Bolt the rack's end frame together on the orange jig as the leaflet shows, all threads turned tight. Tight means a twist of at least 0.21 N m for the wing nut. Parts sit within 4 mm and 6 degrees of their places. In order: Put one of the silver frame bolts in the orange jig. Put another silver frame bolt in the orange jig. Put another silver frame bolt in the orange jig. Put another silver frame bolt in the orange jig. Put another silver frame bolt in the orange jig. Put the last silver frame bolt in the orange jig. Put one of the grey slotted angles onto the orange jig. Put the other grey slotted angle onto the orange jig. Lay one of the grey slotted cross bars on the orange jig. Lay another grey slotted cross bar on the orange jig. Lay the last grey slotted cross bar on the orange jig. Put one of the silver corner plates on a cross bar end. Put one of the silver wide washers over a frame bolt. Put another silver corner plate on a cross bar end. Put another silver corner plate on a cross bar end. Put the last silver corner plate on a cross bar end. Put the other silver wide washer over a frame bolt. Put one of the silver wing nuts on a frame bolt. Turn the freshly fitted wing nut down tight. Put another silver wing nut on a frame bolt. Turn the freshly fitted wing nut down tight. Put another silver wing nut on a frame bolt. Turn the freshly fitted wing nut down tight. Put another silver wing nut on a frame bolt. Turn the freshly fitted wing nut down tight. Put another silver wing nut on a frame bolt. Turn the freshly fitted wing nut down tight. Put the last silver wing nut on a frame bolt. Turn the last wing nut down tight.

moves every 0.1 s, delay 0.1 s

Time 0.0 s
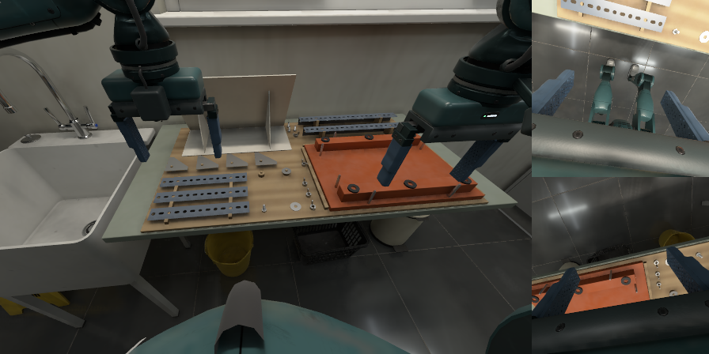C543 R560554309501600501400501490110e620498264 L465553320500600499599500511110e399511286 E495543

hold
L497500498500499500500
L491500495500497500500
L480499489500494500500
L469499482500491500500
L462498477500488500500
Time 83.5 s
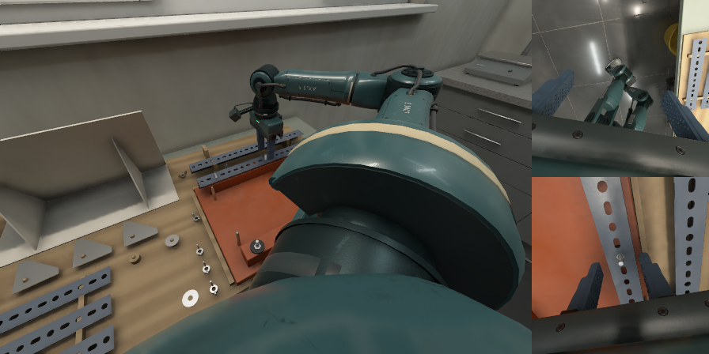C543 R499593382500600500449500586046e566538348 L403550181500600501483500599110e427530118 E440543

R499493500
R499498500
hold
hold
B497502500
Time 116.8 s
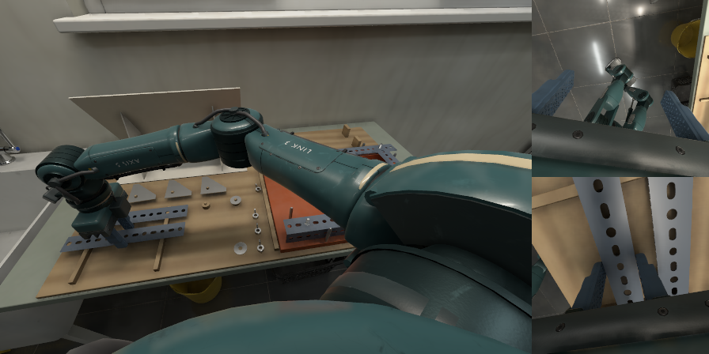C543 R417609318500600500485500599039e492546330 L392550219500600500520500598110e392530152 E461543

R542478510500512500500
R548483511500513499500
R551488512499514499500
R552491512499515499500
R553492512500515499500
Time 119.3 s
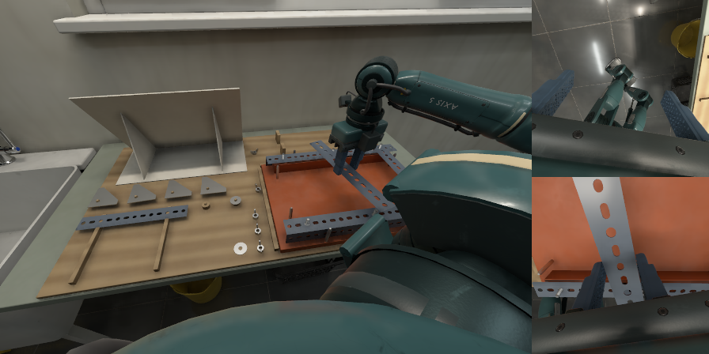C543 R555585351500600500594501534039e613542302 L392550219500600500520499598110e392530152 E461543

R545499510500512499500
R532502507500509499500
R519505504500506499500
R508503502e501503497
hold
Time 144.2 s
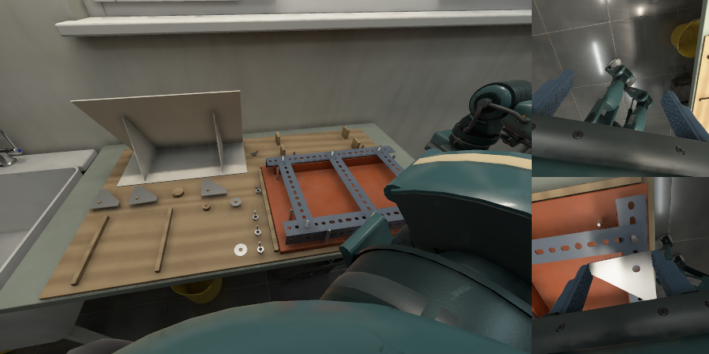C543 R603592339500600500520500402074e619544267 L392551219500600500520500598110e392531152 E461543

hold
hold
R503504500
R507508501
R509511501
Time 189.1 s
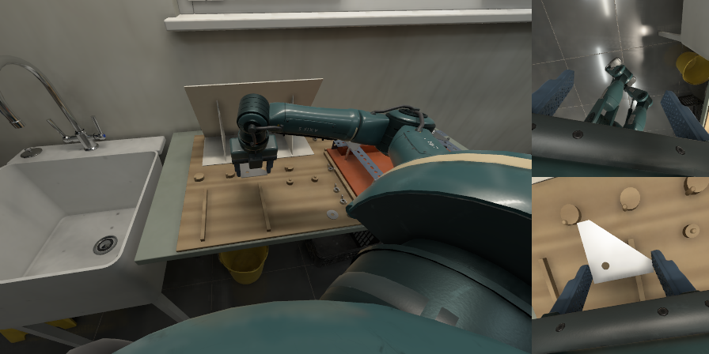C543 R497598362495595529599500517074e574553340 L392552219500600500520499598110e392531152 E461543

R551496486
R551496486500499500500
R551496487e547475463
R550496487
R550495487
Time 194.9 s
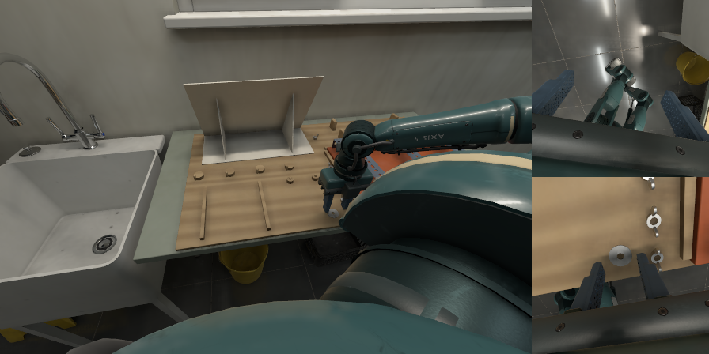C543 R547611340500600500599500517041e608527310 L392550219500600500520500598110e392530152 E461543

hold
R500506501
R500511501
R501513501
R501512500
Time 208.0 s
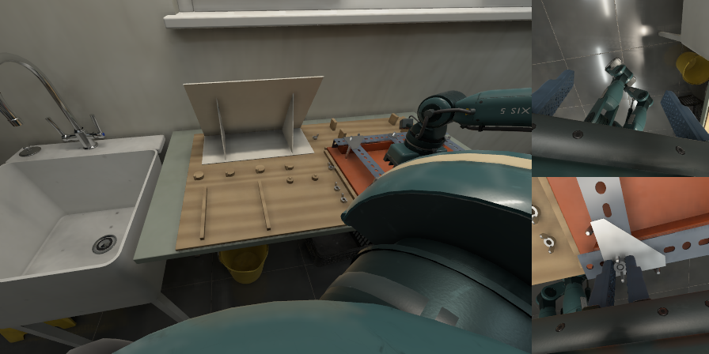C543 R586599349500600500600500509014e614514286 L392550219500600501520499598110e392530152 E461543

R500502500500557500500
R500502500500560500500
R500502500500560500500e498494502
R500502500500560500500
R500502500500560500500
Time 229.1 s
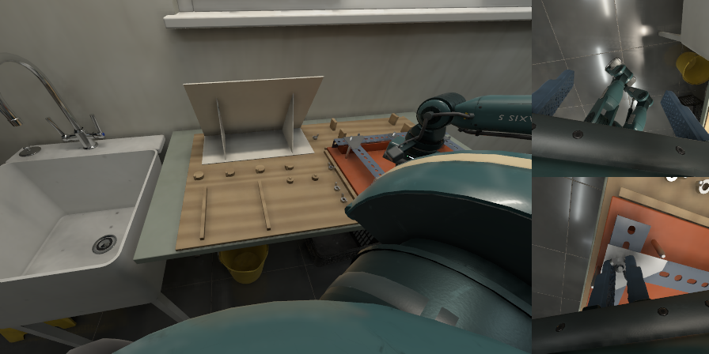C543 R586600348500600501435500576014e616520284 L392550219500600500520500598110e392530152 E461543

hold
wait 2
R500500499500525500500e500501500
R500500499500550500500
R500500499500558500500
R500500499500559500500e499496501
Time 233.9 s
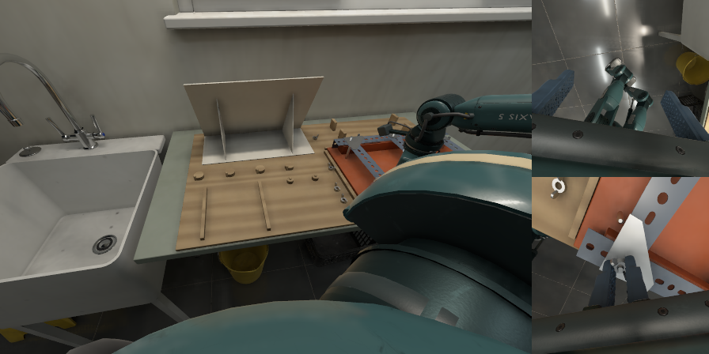C543 R586600348500600500577500564014e615518285 L392551219500600500520500598110e392530152 E461543

R500500499500559500500e498496502
R500500499500560500500
R500500499500559500500
R500500499500559500500e498495502
R500500499499554500523
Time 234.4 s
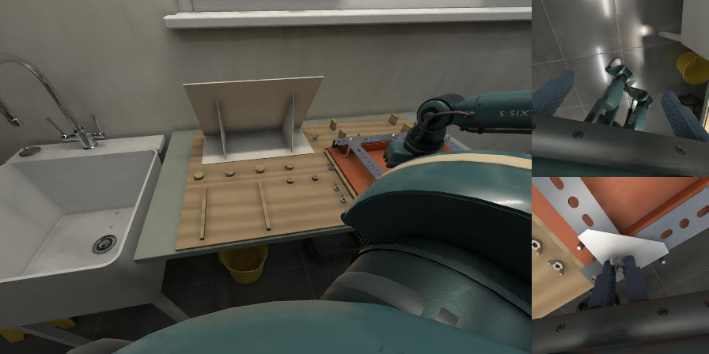C543 R586600348500600501591500458014e614515286 L392551219500600500520500598110e392530152 E461543

R500500499499527500500
R500500500500495500500
R500500500500468500500
R500500500500450500500e502507499
R500500500500442500500
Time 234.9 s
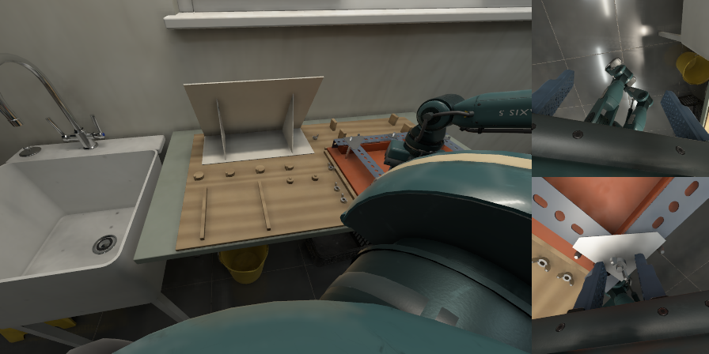C543 R586600348500600500597500476037e614515286 L392551219500600500520500598110e392530152 E461543

R500500500500440500500
R500500500500441500500e502507499
R500500500499441500500
R500500500499441500500
R500500500500441500500e502506498
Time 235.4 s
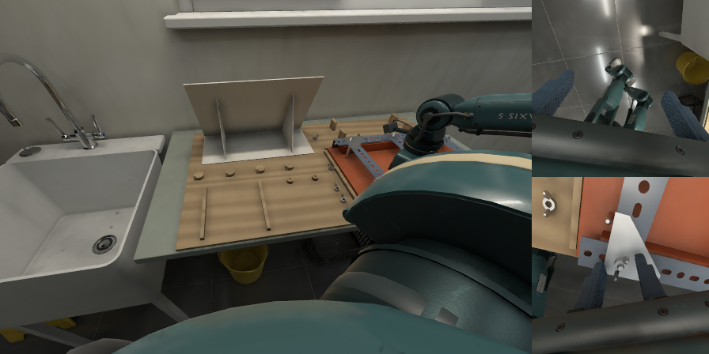C543 R586600348500600500564500577037e615518285 L392551219500600500520500598110e392530152 E461543

R500500500500441500500
R500500500500441500500
R500500500499441500500e501505500
R500500500499441500463
R500500501499441500500
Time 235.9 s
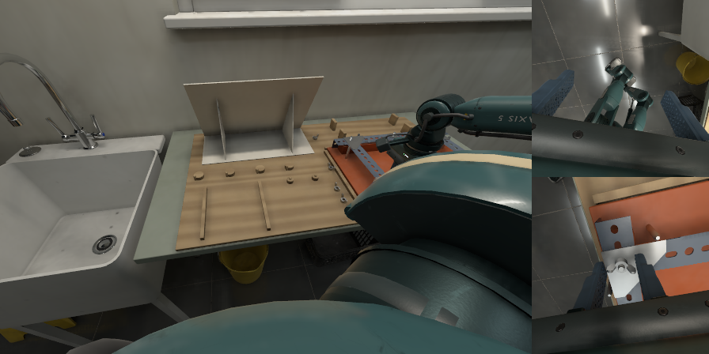C543 R586600348500600500458500591037e616520285 L392551219500600500520500598110e392530152 E461543

R500500500500445500500e501505499
R500500500500466500500
R500500500500488500500
hold
hold
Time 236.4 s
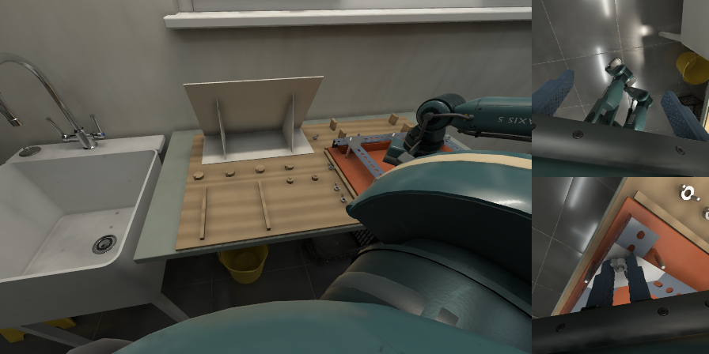C543 R586600348500600500418500557014e616521284 L392550219500600500520500598110e392530152 E461543

R501500500500500500500
hold
hold
R501500500500523500500
R500500500500546500500
R501500500500553500500e499498501
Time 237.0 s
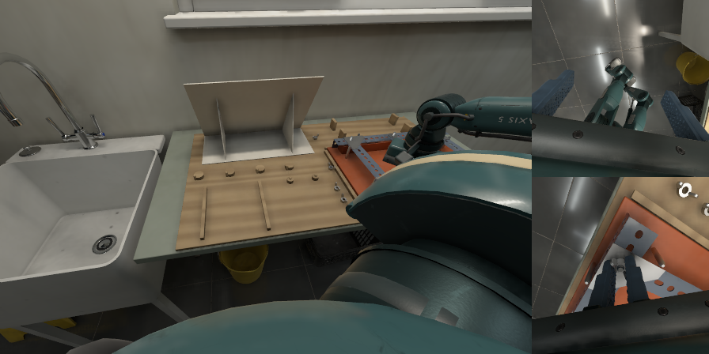C543 R586600348500600500433500575014e616520285 L392550219500600500520500598110e392530152 E461543

R501500500500554500500
R501500500500554499500
R501500499500554499500e499497501
R501500499501554499500
R501500499500554500500
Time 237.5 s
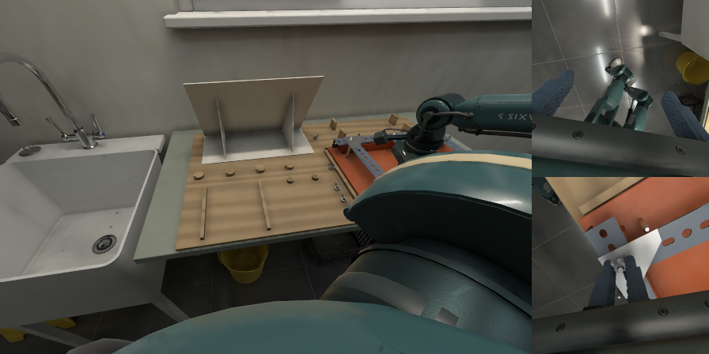C543 R586600348500600500529500596014e616519285 L392550219500600500520500598110e392530152 E461543

R501500499500554500500e499496501
R501500499500554499500
R500500499500554499500
R500500499500554500500e498496502
R500501499500554500500
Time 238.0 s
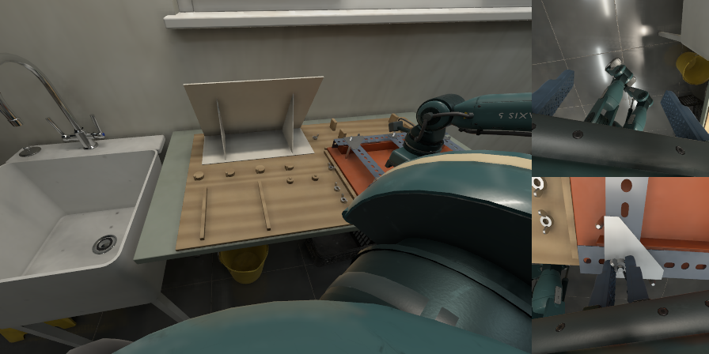C543 R586600348500600500597500525014e615516286 L392551219500600500520500598110e392530152 E461543

R500501498500554500500
R500501498500554499500e498496502
R500501498499553500500
R500501498499547500500
R500501499499540500500
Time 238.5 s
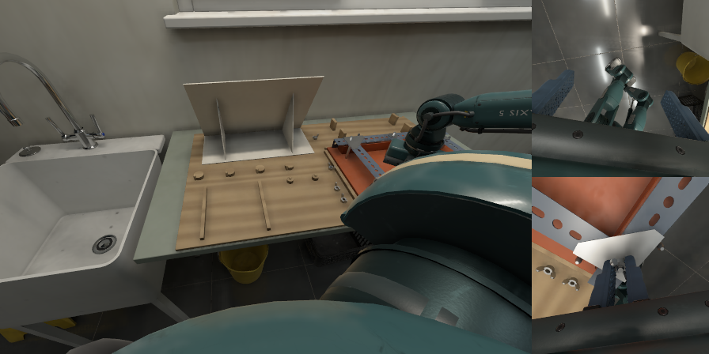C543 R586600348500600500573501432014e614513286 L392550219500600500520500598110e392530152 E461543

R499501499500531500500e499498501
R499501499500524500500
R499501499500513500500
R499501499499505500500
hold
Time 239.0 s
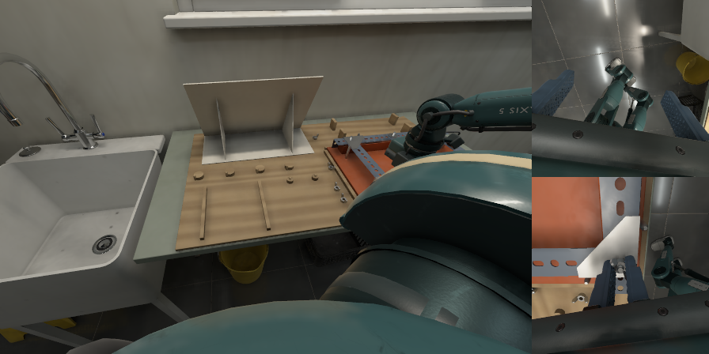C543 R586600348500600500537500407014e613512287 L392550219500600500520500598110e392530152 E461543

hold
R499501499500518500500
R499501499500536500500
R499501499500543500500e499497501
R499501499500541500500
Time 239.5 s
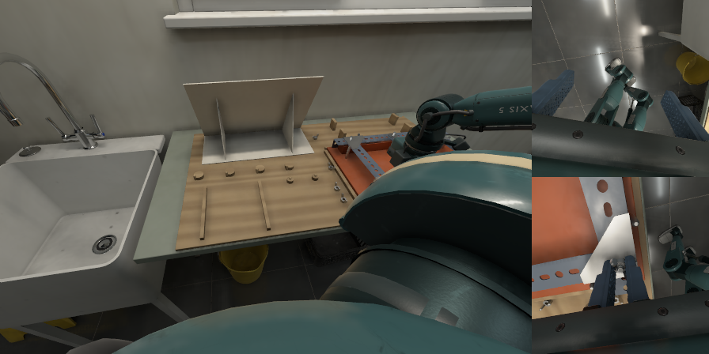C543 R586600348500600500503500400014e612511287 L392550219500600500520500598110e392530152 E461543

R499501499500526501500
hold
hold
R499501499499501500514
hold
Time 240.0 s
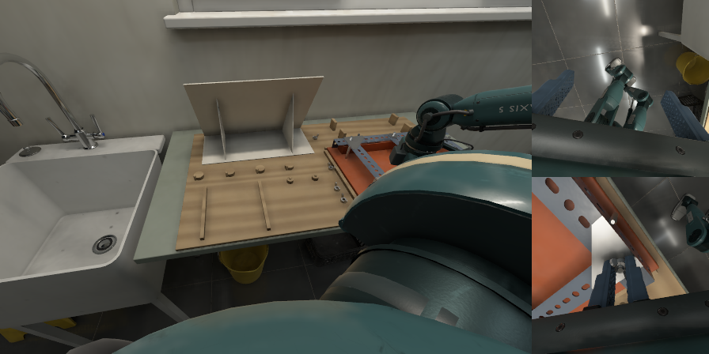C543 R586600348500600501473501404014e612510288 L392551219500600500520500598110e392530152 E461543

R500500500
hold
hold
hold
R499493500500498500500
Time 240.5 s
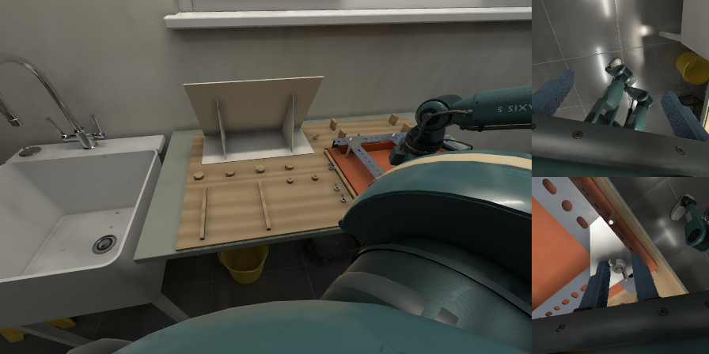C543 R586600348500600500473500404028e612510288 L392551219500600500520500598110e392530152 E461543

R497486501500494500497
R492484502500485500500
R487487502500475501500
R485492502500470501500
R484496502500468500500e502508505
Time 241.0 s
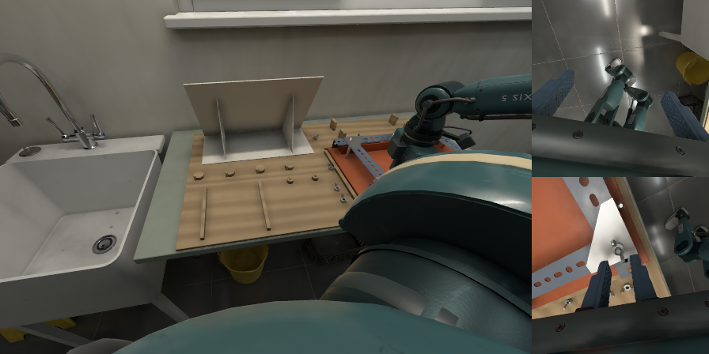C543 R581594349500600500507500400025e612510287 L392551219500600500520500598110e392530152 E461543

R483498502500467500500e502510508
R483500503500467500500e501509509
R484502503500467500500
R484503502500467500500
R484503502500468500500
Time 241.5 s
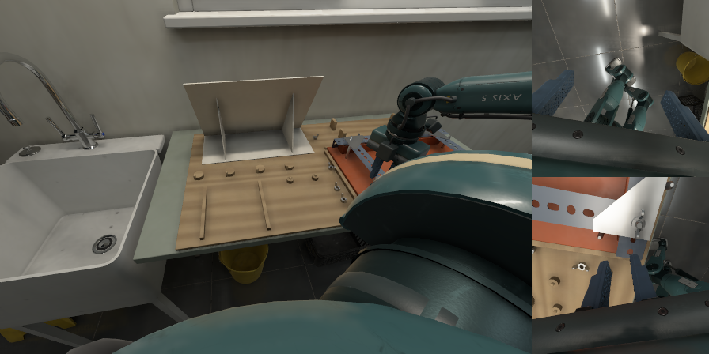C543 R572594350500600500564500424025e612514292 L392550219500600500520500598110e392530152 E461543

R484504502500468500500
R483506502499467500500
R483507502500467500500
R484509502500467501500e499511512
R484511502500468501500e498513514
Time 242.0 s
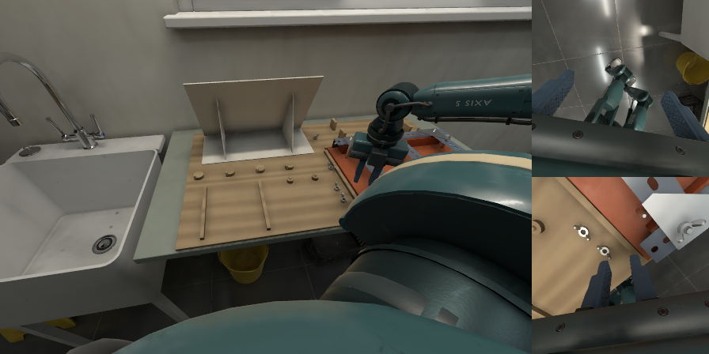C543 R563597351500600500597500476025e611519299 L392550219500600500520500598110e392530152 E461543

R485517503500469500500
R486522502500472500500
R491522501500481500500
R496517500500491500500
R499509500
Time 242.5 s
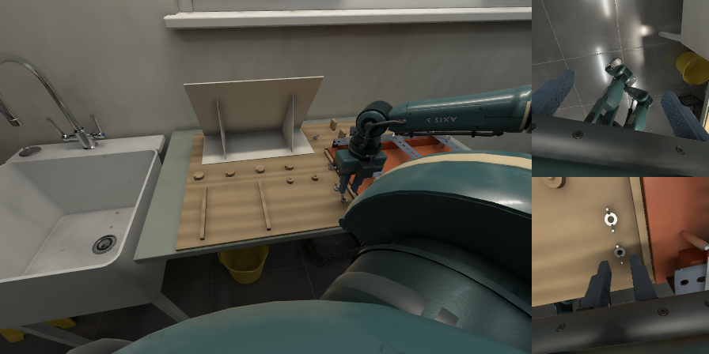C543 R557607352500600500598500518025e609524307 L392551219500600500520500598110e392530152 E461543

R500503500
hold
hold
R500504500
R500509500
R500514500500501500500
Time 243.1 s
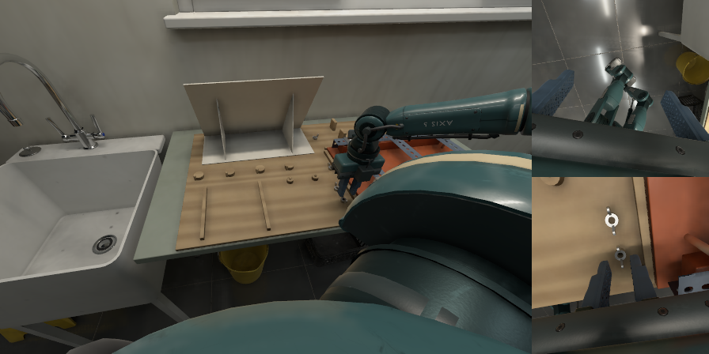C543 R557609352500600500598500518025e609525308 L392551219500600500520499598110e392530152 E461543

R500516500
R500514500
R500510500
R501505499
hold
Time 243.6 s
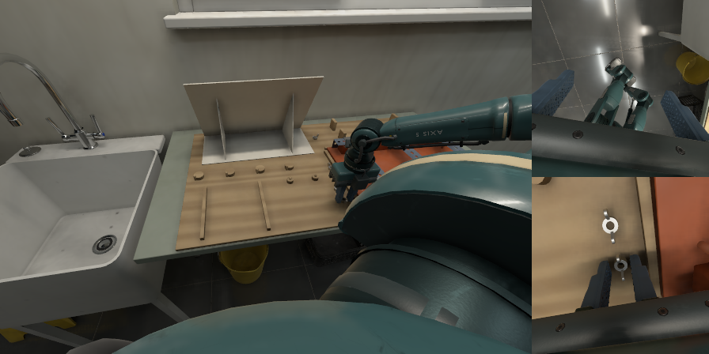C543 R557616352500600500599500517025e608526310 L392551219500600500520500598110e392530152 E461543

hold
R500500501500500501475
hold
R500500500500500500500
hold
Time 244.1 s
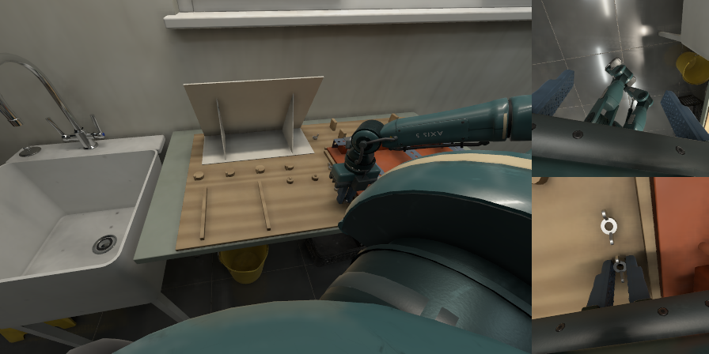C543 R557616352499600500599500517015e608526310 L392551219500600500520500598110e392530152 E461543

hold
hold
R500492500
R501482500500499500500
R506469501500496500500
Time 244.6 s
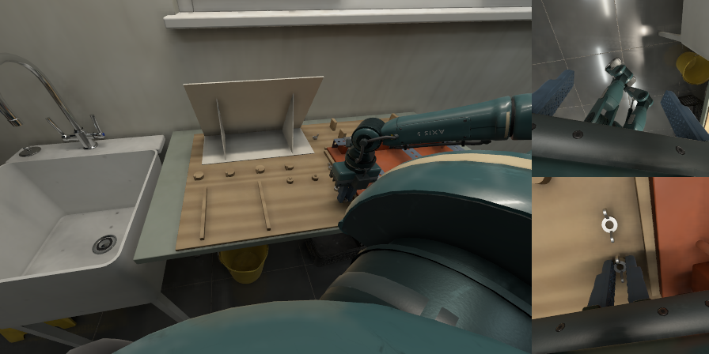C543 R557613352500600500598500518014e608525308 L392551219500600500520500598110e392530152 E461543

R512458501500492500500e508489478
R524457501500486500500
R535462502500479500500
R544472503499473500500
R550482503499469499500
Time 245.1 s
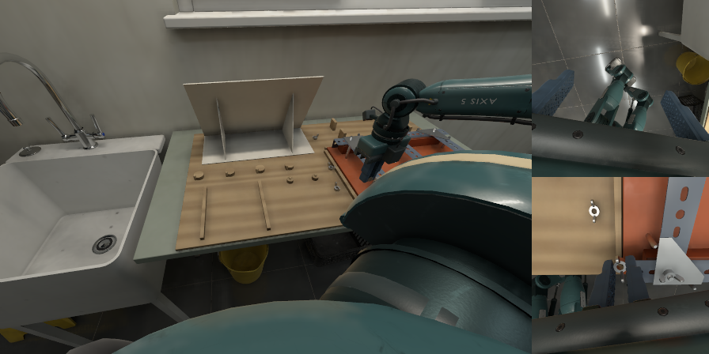C543 R572592353499600500588501548014e613517293 L392550219500600500520500598110e392530152 E461543

R553491503500467499500e506498476
R554496502500466500500e506503479
R554499502500465500500e504504484
R555500503500465499500e503505489
R554500503500466499500e503506493
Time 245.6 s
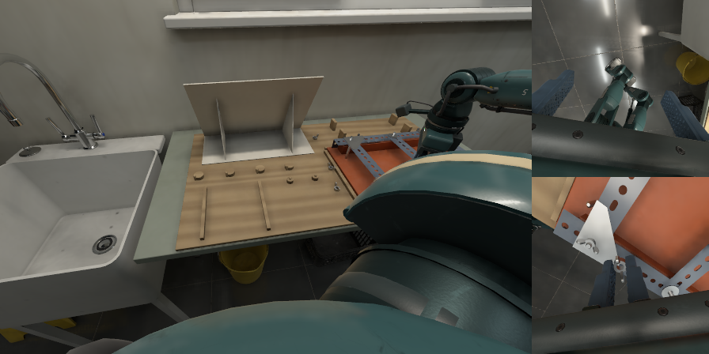C543 R602590355499600500542500591014e616518283 L392550219500600500520499598110e392530152 E461543

R554501502500466499500e503508497
R552503502500467499500e502508500
R547504502499469499500e502511504
R534506502499477499500e501509505
R520507501500487500500
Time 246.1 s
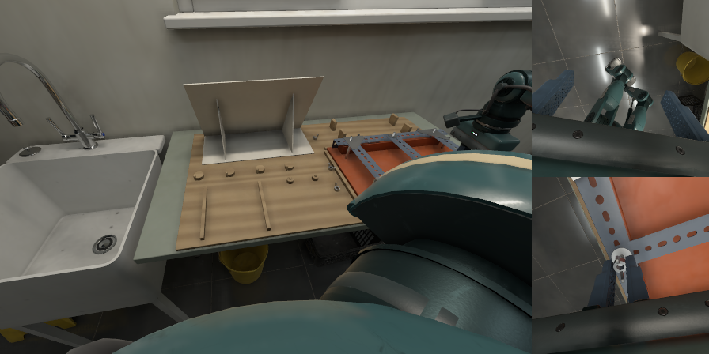C543 R628592356500600500488500599014e617523283 L392551219500600500520499598110e392530152 E461543

R508505501500494500500
hold
hold
R500500500
R500500499
R496503499
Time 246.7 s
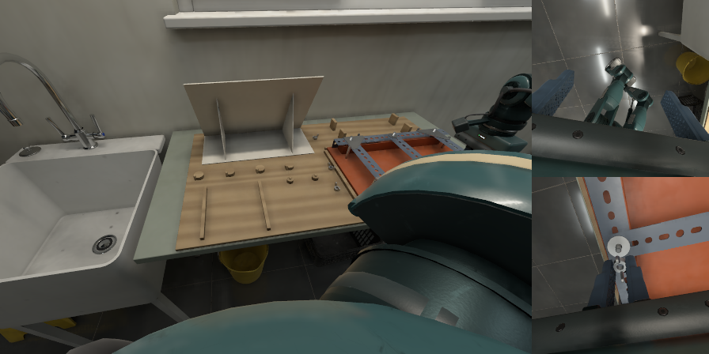C543 R630593356500600500482500598014e617524284 L392550219500600500520499598110e392530152 E461543

R493507499500501500500
R493509499
R496509499
R498507500
R499505500
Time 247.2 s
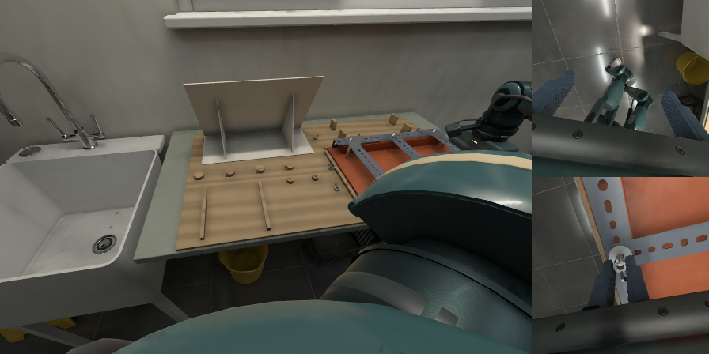C543 R627597355500600500483500599014e617524284 L392550219500600500520500598110e392530152 E461543

hold
hold
R500500500
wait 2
R500502500
R500504500
R500504500
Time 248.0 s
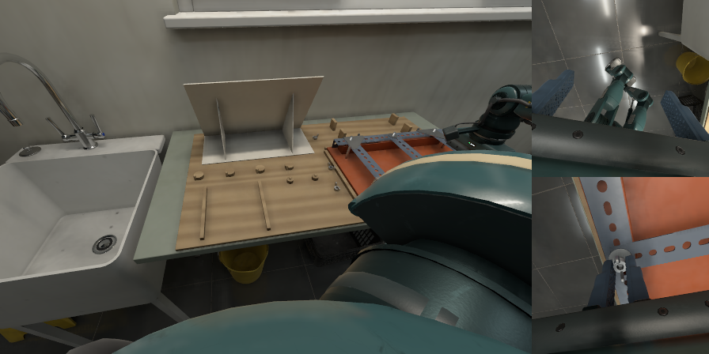C543 R627598356500600500483500599014e617524284 L392550219500600500520500598110e392530152 E461543

R500503500500505500500
R500502500501525500500
R500501499501547500500e499495500
R500501499500557500500
R500501500500559500500e498494503
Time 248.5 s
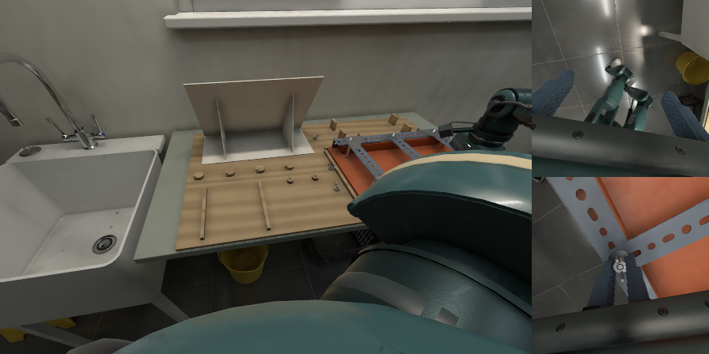C543 R627599356500600500531500595014e617522285 L392550219500600500520500598110e392530152 E461543

R500502500500559499500
R500502500500559499500e498494503
R500502500501560500500
R500502500501559500500
R500502500500559499500e497492504
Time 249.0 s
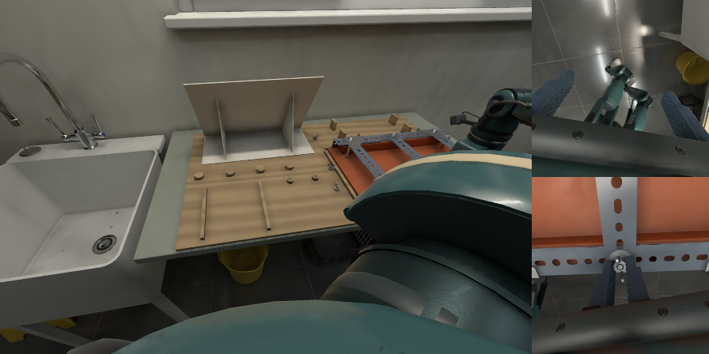C543 R627599356499600501599501513014e615518287 L392551219500600501520499598110e392530152 E461543

R500502500500559499500
R501502500500559500500
R501502500500559500500
R501502499500560499500e496492505
R501502499500559499500
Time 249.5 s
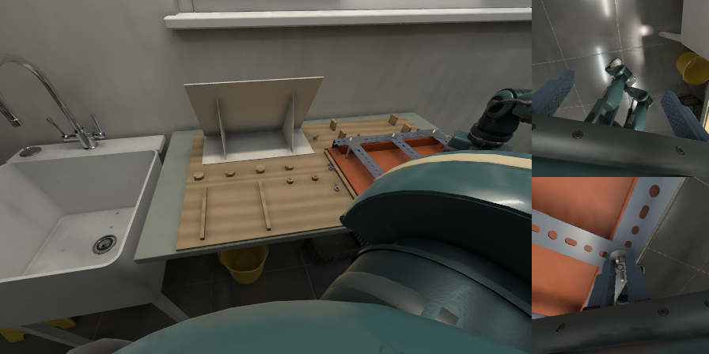C543 R627600356499600500555500416014e613514289 L392551219500600500520499598110e392530152 E461543

R501502499500559500500
R501502499500554499522
R500501499499527499500
R500499499499496500500
R500498500500471500500e504507495
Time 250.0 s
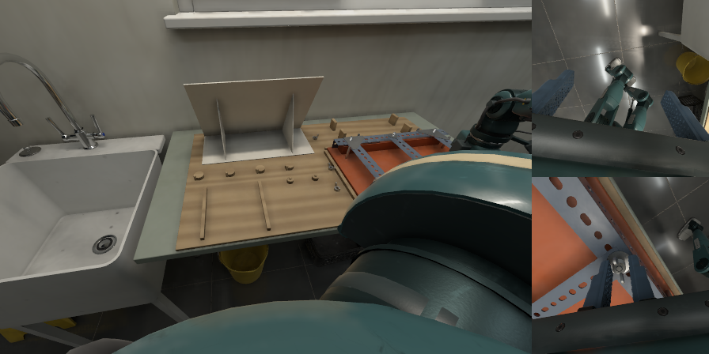C543 R627600355500600500480500402030e611510291 L392551219500600500520500598110e392530152 E461543

R500499500500456500500
R500500500499449500500
R500500501499448500500
R500500500499448500500e506512494
R500500500500448500500
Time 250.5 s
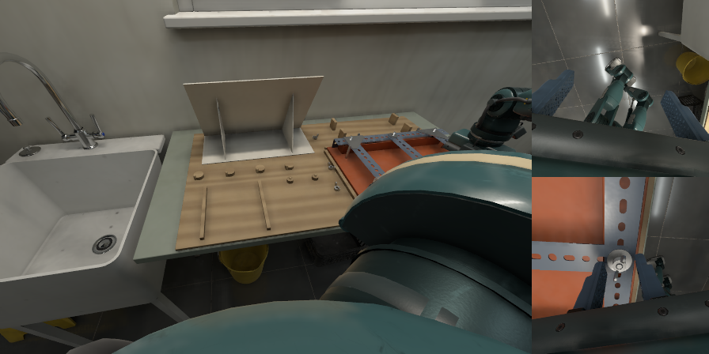C543 R627599355500600500561500421036e614515288 L392550219500600500520500598110e392530152 E461543

R500500500500448501500
R500500500499449500500
R500500500499449500500
R500500500500448500500e504510496
R500500500500448500500
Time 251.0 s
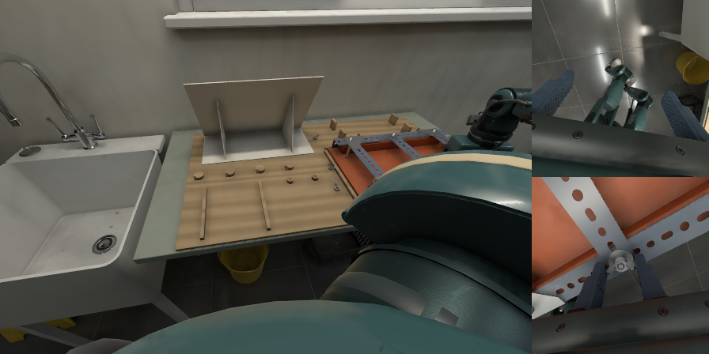C543 R627599355500600500600500507036e616519286 L392550219500600500520500598110e392530152 E461543

R500499500499448500500
R500499500499448500500
R500500501499448501463e502508497
R501500500499449501500
R500500500500452500500
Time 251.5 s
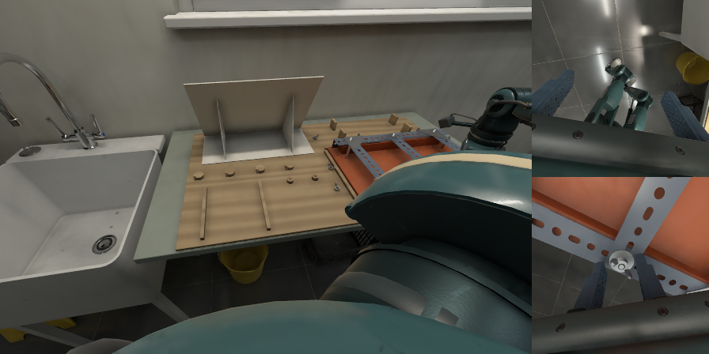C543 R627599356500600500549500587029e617523285 L392550219500600500520500598110e392530152 E461543

R500500500500470500500
hold
hold
R500500499500500500500
hold
hold
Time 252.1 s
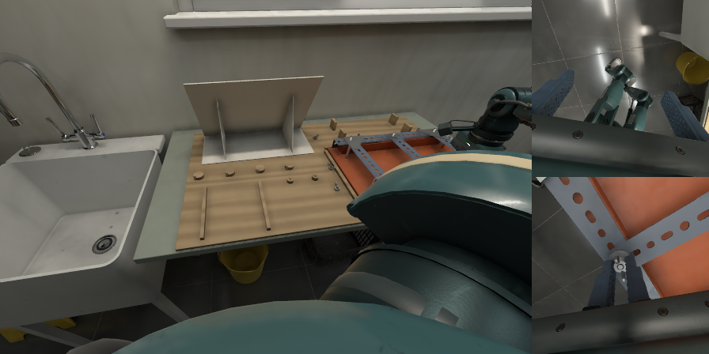C543 R627599356500600500515500599014e617523284 L392550219500600500520500598110e392530152 E461543

R500500499500525500500e500500501
R500501499500550500500
R500501499500559500500
R500501499500560500500e498493503
R500501499500560500500
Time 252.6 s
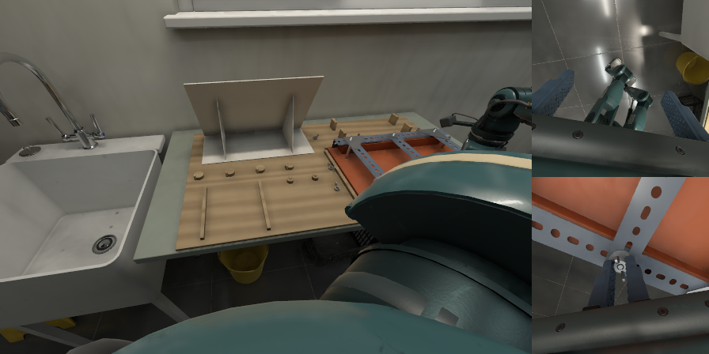C543 R627599356500600500582500557014e616521285 L392550219500600500520500598110e392530152 E461543

R500501499500560500500
R499501499500560499500e497492504
R499501499500560499500
R500501499500560500500
R500501499500560500500e496491505
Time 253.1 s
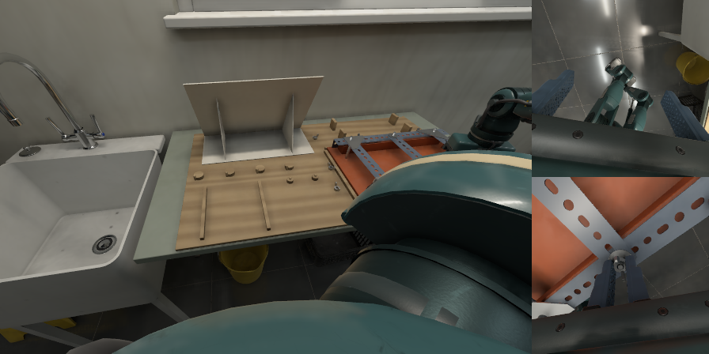C543 R627599356500600501587500451014e614516287 L392550219500600500520500598110e392530152 E461543

R500501499500560500500
R499501499500560500500
R499502499500560500500e495491506
R499502499500560500500
R499502499499560500500
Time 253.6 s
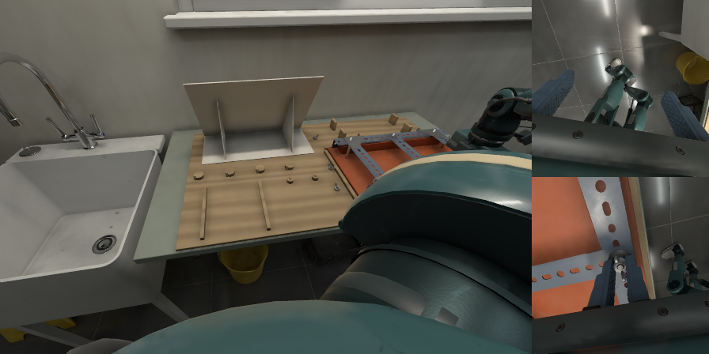C543 R627599356500600501494501400014e612511290 L392550219500600500520500598110e392530152 E461543

R499502498499555500522e494491508
R499502498499528500500
R500501499499496500500
R500500501500468500500
R500500501500450500500
